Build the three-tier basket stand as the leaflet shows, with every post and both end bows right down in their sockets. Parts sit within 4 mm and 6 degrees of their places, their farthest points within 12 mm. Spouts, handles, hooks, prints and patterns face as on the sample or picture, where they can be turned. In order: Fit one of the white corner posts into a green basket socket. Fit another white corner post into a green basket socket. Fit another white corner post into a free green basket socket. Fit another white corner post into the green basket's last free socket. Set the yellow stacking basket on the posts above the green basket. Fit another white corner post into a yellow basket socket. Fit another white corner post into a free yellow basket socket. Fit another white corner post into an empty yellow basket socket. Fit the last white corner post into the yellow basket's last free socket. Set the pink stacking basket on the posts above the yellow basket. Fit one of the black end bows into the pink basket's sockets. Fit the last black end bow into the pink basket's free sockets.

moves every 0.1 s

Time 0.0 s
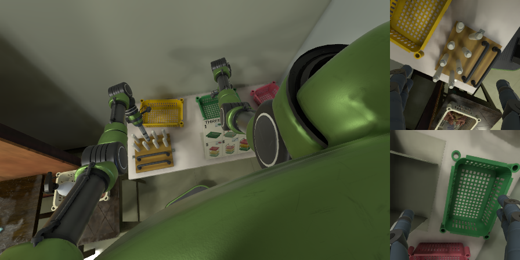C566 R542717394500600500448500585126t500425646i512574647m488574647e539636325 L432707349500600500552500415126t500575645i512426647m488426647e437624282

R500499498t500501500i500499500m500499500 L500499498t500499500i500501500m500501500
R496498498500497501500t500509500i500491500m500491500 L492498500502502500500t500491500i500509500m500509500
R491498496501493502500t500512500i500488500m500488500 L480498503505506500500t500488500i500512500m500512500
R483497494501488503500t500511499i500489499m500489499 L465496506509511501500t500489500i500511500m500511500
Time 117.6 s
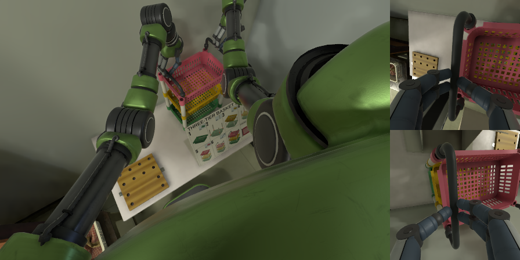C566 R531643424470592477425462445007t500487645i512511646m488510646e539617346 L474643383478596483578528557006t500511643i512487646m488488646e460602298

hold
hold
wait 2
R499499498 L499499497
R498498498 L499499496t500475486i500527485m500528484
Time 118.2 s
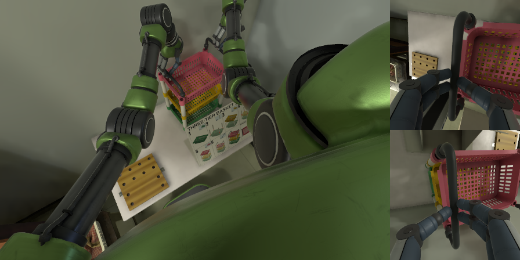C566 R531643424470592477425462445007t500487645i512511646m488510646e539617347 L474643383478596484578528557006t500511643i512487646m488488646e460602298

hold
hold
hold
R500499498
hold
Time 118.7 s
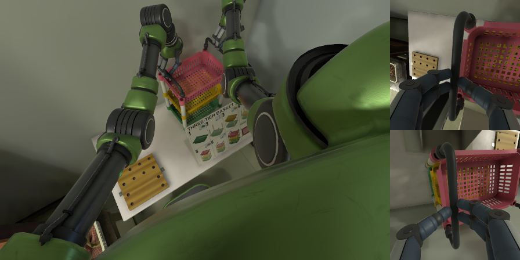C566 R531643424470592477425462445007t500487645i512511646m488510646e538617347 L474643383478596484578528557006t500511644i512488646m488488646e460603297

L500499498499500501500
R499498498501499499500 L500499498498500503500
R499498498501498499500 L501499498497501505500
R498497498502497498500 L502499499496501506500
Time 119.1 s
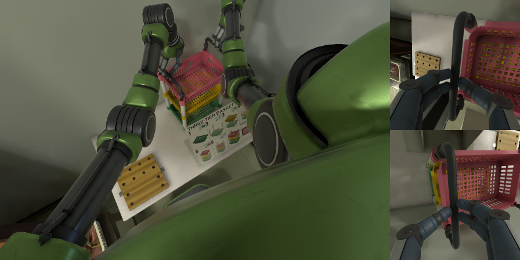C566 R531643424471593477426463444007t500487645i512511646m488510646e538617346 L474643383474595481577532555006t500511644i512488646m488488646e461601298

L502499499496501506500
R499498497501498499500 L501500498497501505500
R499501497501498499500 L500502498498501504500
R499505497 L500506497
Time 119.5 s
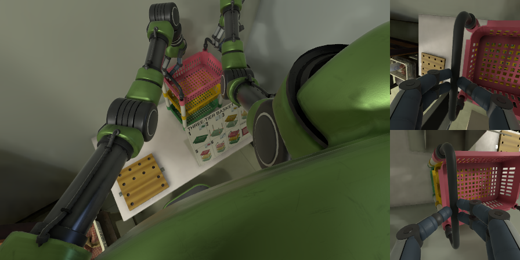C566 R530643424473594478427465442007t500487645i512511646m488510646e537617346 L474644383468592478575539553006t500511644i512488646m488488646e463596300

R499508498 L500508498
R499510498 L499511497
R499511498 L499511498
R499512498 L499512497
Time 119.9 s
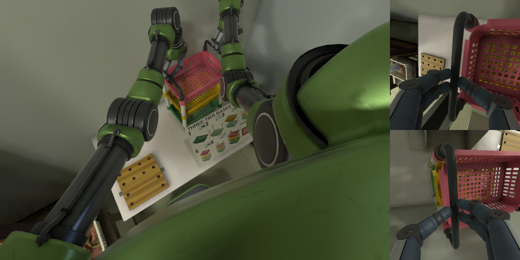C566 R530647424473594478427465441007t500487645i512511646m488510646e537619345 L474647383468592478575539553006t500511644i512488646m488488646e464595301

R500510498 L499511497
hold
Rt500504499
hold
hold
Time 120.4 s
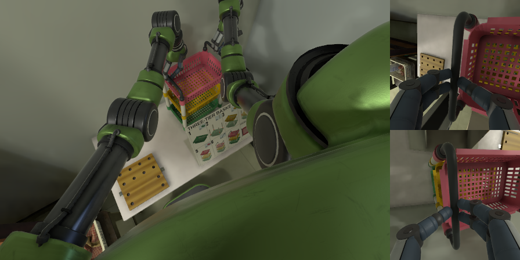C566 R530648425473594479427465441007t500488644i512512646m488511646e538619345 L474649384468592478575539553006t500511644i512488646m488488646e464596301

R500503498t500502500i500499500m500497499 L499501498t500487495i500514494m500515494
R500502498t500499500i500499500m500499500 L499500498t500501500i500501500m500501500
Rt500498500i500501500m500501500 Lt500501500i500499500m500499500
R500502498t500497500i500503500m500502500 Lt500502500i500498500m500498500
Rt500496500i500504500m500504500 Lt500503500i500497500m500497500
Rt500491500i500509500m500511500 Lt500509501i500492500m500491500
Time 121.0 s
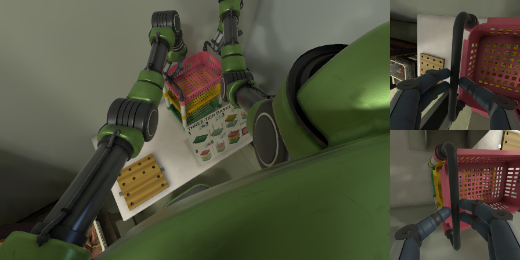C566 R530649424473594478427465441013t500485644i512515646m488514646e538619345 L474649383468592478575539553013t500514644i512484646m488485647e463596301

Rt500491501i500511501m500513500 Lt500511501i500490500m500489500
Ri500507501m500509500 Lt500508501i500493500m500493500
Rm500503500 Li500497500
R500498497t500498500 L500498496
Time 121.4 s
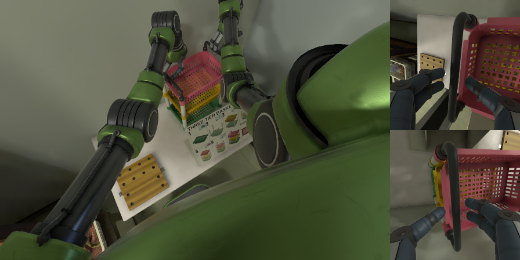C566 R530649424473594478427465441031t500476645i512524647m488525646e538620344 L474649383468592478575539553031t500524645i512476646m488476647e463596300

R500498497t500499500 L500497496
R500498497
hold
hold
